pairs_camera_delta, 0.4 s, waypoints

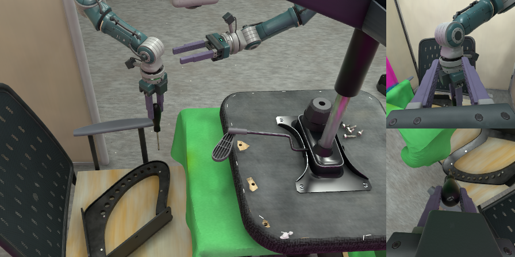R -117 -53 1219, -1 69 73, -63 56 -54, 32. L -36 -208 1107, -90 29 -32, -43 -65 63, 40. Camera 1623, 2 -69 -72

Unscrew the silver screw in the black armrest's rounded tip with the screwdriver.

R: position x=-2 y=+55 z=+53 rotation rx=-0.2 ry=-6.2 rz=-6.4 grip=-32 | L: position x=+0 y=+0 z=+0
